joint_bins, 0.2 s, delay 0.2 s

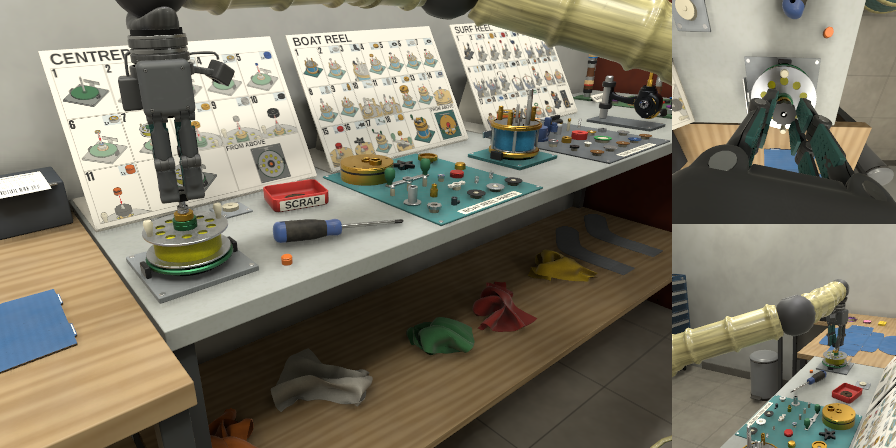R joints 109 22 75 72 108 89 -159, 896 -60 120, 0 0 -100, -44 90 0, 27. Torso joints 414. Base. Camera 641 521 313, 10 -91 -39, -100 -9 -3

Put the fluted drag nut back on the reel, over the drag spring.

128 128 128 127 128 128 127 0 128 128 128 128
